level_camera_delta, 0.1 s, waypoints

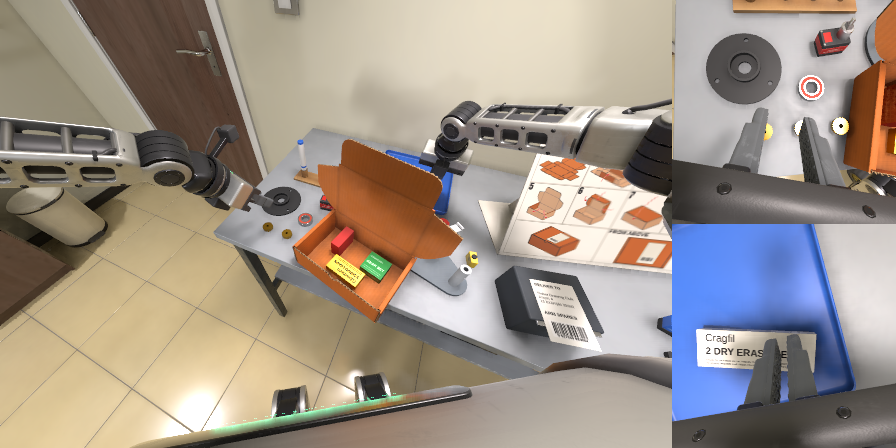R 287 428 508, 14 95 28, 89 0 -47, 8. L -170 362 361, 34 82 46, 78 3 -62, 30. Base. Head -8 52. Camera 492, 0 78 62, 100 0 0

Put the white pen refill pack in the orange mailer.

R499496502501483500506 L500501501501501501500 B500500500 E500499
